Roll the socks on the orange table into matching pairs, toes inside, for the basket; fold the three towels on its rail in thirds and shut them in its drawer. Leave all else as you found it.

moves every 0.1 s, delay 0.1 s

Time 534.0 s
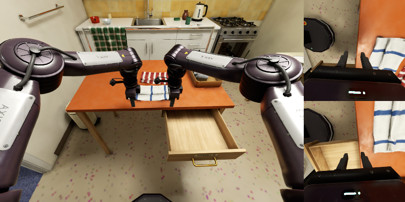C546 R529627369500600501500499600040e568541308 L475627370500600500500500600040e439532307 E500546

hold
B502500500
B507500500
B514500500
B521500499
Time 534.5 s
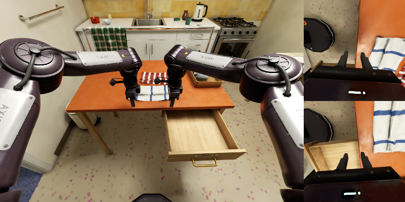C546 R529627370500600501500499600040e568541309 L475627370500600500500500600040e439533308 E500546

B528500499
B534500499
B538500500
B540500500
B541499499
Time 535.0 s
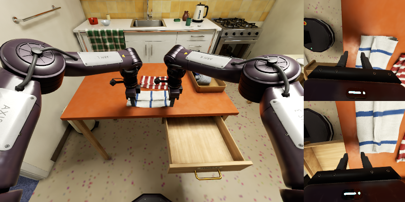C546 R529627370500600501500499600040e568541308 L475627370500600500500500600040e439533307 E500546

B541499499
B541500499
B538500499
B534500499
B529500500
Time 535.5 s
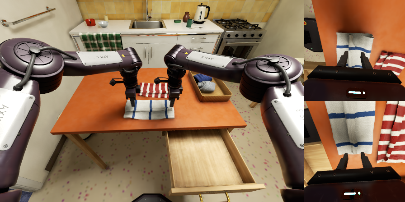C546 R529627369500600501500499600040e568541308 L475627370500600500500500600040e439532307 E500546

B524500500
B517500499
B509500499
hold
hold
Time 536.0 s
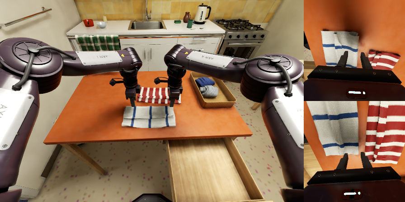C546 R529627369500600500500500600040e569540307 L475627369500600500500500600040e438532306 E500546

hold
hold
hold
hold
hold
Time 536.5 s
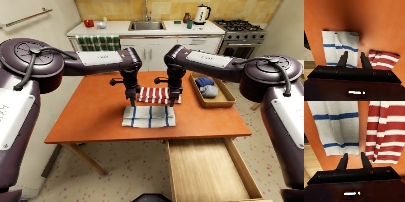C546 R529627370500600501500499600040e568541308 L475627370500600500500500600040e439533307 E500546

hold
R497506497 L497506496
R494513497e489504502 L494513495
R494516497e489504502 L492517495
R494515497500500500497 L492516495500500500497
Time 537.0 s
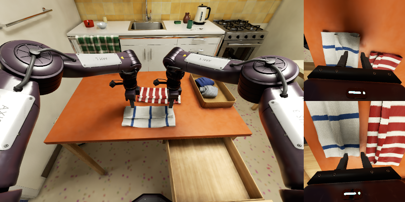C546 R528630369500600501500499600040e567541308 L474630369500600500500500600040e437534307 E500546

R493516496 L493516494
R494515496 L494514495
R497508496 L496508496500499500500
R499502497
L500499498
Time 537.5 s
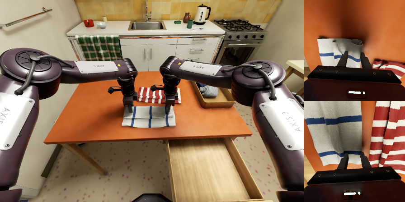C546 R525638368500600500500500600037e565545309 L470638367500600500500500600037e434538307 E500546

hold
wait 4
R501498498 L501499498
hold
hold
L500499498
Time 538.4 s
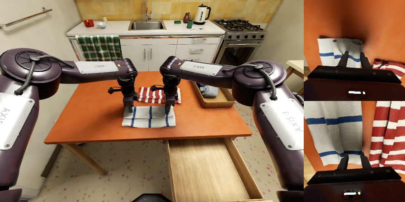C546 R525638368500600500500500600037e565545309 L470638367500600500500500600037e434538308 E500546

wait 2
R501501498 L500500498
R501503498 L500502498
R500503498 L500503499
R500503499 L499503499
R500503499 L500503498
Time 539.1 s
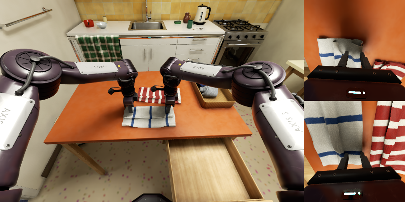C546 R525639368500600500500500600037e565545309 L470639367500600500500500600037e434538308 E500546

R501503498 L500504498
R501504497 L500504499
R501504497499500500496 L500503499500500500496
R501503498 L500503499
R501503498499500500495 L500503500500500500495
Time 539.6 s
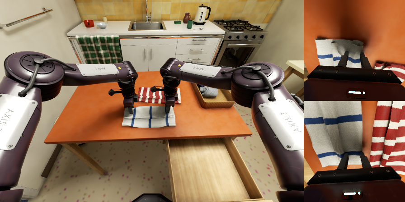C546 R525639368500600501500499600037e565546309 L470641367500600500500500600037e434540308 E500546

R501501498 L500504499
R501501498
hold
R500502499500500500496 L499504498500500500496
hold
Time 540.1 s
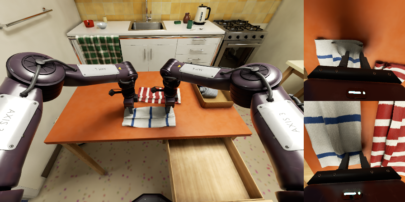C546 R525641368500600500500500600032e565547310 L470641368500600500500500600032e434540309 E500546

R500501499
R500502499 L500503498
R500503499500500499496 L500503498500500500494
R500503498
R500504498500500500500 L499504497
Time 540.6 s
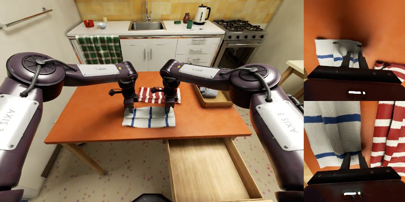C546 R525641369500600500500500600024e564547310 L471641368500600500500500600024e434540309 E500546

R501503498
R501503498500500500495 L499504498499500500496
hold
R500504498499500500495 L499504498500500500494
hold
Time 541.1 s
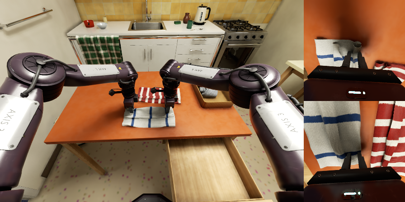C546 R525641369500600501500499600020e564547310 L471641368500600500500500600020e435540309 E500546

R500503498500500500495 L499504497500500500495
hold
R501504497499500500496 L499504497499500500496
hold
R501503498500500500497 L499504497499500500497
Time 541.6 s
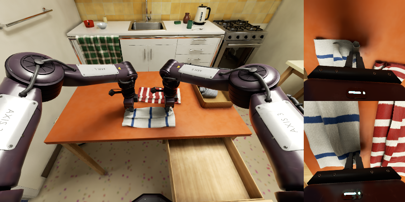C546 R525641369500600501500499600008e564547310 L471641368500600501500499600009e434540309 E500546

hold
R500504497
hold
hold
R501503497 L499504497
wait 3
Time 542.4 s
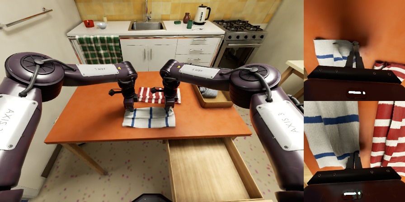C546 R525641369500600501500499600002e565547310 L471641368501600501500499600007e434540309 E500546

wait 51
R500500499500500500500
hold
hold
hold
R500499499
hold
R500500499
hold
R500500498500500500508
R501502498
R501504497499500500500
hold
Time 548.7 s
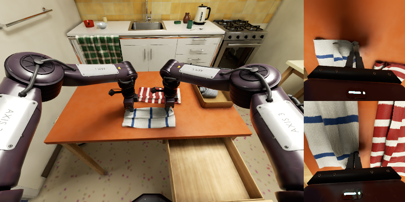C546 R525641369500600501500499600003e565547310 L471641368501600501500499600007e434540308 E500546

hold
hold
R501503499500500500510
hold
R501503498500500500511
hold
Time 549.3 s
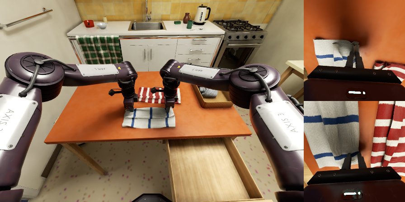C546 R525641369500600500500500600019e564548310 L471641368501600501500499600007e434540309 E500546

R500503498
L499504498500500501490
R500503498500500500510
L499504498499500500500
R500501498
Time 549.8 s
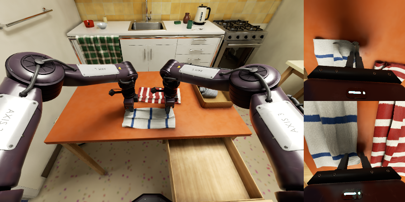C546 R525642369500600501500499600039e565548310 L471641368500600501500499600006e434540309 E500546

R500498499
R500495500
R500492501
R500492502499500500503
R500495503498500499500
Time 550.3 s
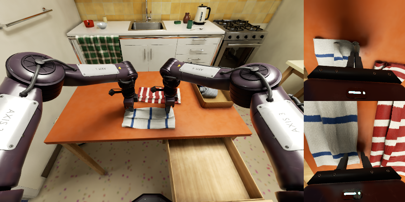C546 R525640369500600500500500600040e564547310 L470641368500600500500500600003e434540309 E500546

R500498503497499500500
R500500503496499500500
R501500503496500500500
R499500501
hold
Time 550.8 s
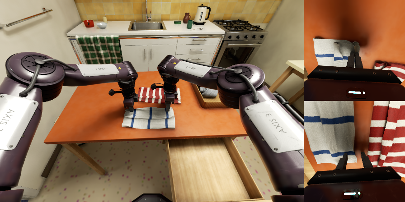C546 R525639371500600494499506600043e556548310 L470641368500600500500500600003e434540308 E500546

hold
hold
hold
R501500495
R501501492
R500501491
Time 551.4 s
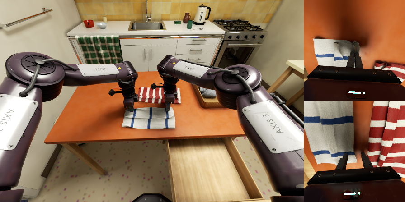C546 R525639371500600494499506600043e556548310 L471641368500600500500500600003e434540308 E500546

R500501491501500499500
hold
R500500497
hold
hold
hold
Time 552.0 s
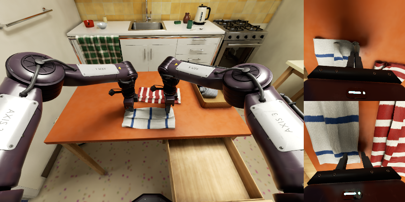C546 R525639368501600495500505600043e560547310 L471641368500600500500500600003e434540309 E500546

R500502498
R500503498
R500503499
R500503499
R500503498
R500503498
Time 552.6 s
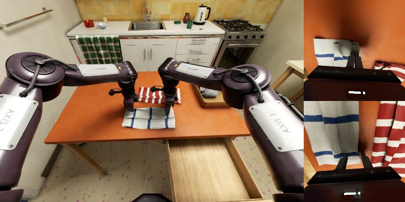C546 R525641368501600495500505600043e560548310 L471641368500600500500500600003e434540309 E500546

R500502499
R500502499500500500495
R500503499
R500504498
L499504498
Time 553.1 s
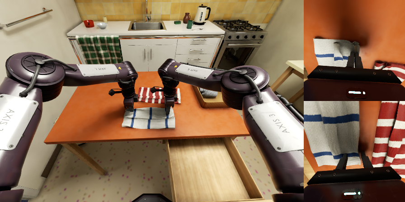C546 R525642368501600495500505600043e560549310 L471641368500600500500500600002e434540309 E500546

hold
R501504499500500500497
hold
hold
R501503499500500500496
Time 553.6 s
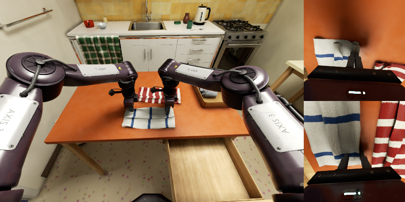C546 R525642368500600495500505600036e560549310 L471641368500600500500500600002e434540309 E500546

R501503498
R500503497501500500495
R500503496
R501504496500500500494
R501504495
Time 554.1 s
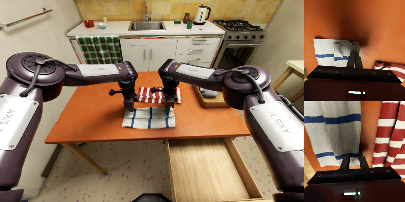C546 R525642367500600495500505600027e561549310 L471641368500600500500500600002e434540309 E500546

R501503496500500500495
R501503495
R501504496500500500494
R501503495
R502504494500500500495
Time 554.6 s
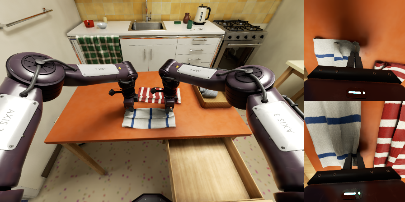C546 R524642366500600495500505600014e563548310 L471641368500600500500500600002e434540309 E500546

R502503495
R502504495
R502504495
R502504494499500499494
R502504494499501499494
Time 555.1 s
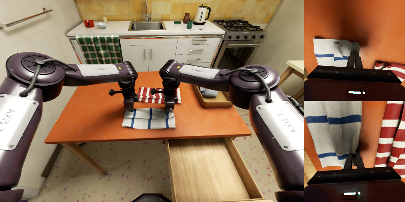C546 R524642365500600495499505600011e565548310 L471641368500600500500500600002e434540309 E500546

R502504494
hold
R503504496
hold
hold
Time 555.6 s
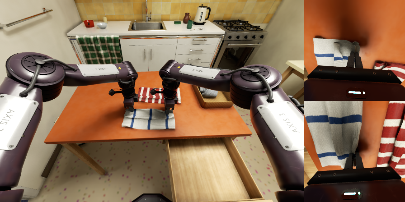C546 R524641363500600495500505600008e566548310 L471641368500600500500500600002e435540309 E500546

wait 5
R503500498501500499500 L499500497
R503496498 L498497496
R502493497502499500500 L498494496e497503500
R502491496502499500500 L499490495e497502500
R502489497502500500500 L499489493500500501500e499499500
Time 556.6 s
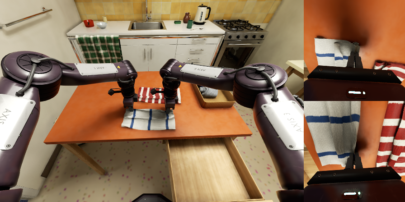C546 R525640363500600497500503600004e568546309 L470640367500600500500500600002e433539308 E500546

R501487497502500500500e501491499 L499487493
R501487495e500485498 L500487492
R501485494501500500500e501487498 L499486492
R501483493 L499484490
R501482491e503488497 L500482487
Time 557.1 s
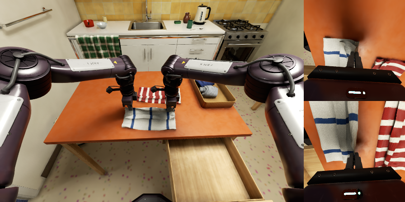C546 R525633361500600500499500600004e571540307 L470633364499600500500500600002e429536306 E500546

R501482489e502484496 L499481486
R501482487e502485496 L499481485
R500481486 L499481484e494486494
R501481486 L499482483e494486493
R501483486e502485494 L499483482e493490494
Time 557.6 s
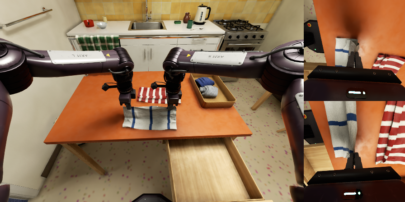C546 R525623355500600500499500600004e576532304 L470623356500600500500500600002e423529303 E500546

R501484485e501484494 L500484482e493492494
R501485484e504488495 L499485483
R501486483e504488494 L499486482
R501487482e503486493 L500487481
R501488481e504489493 L499487480
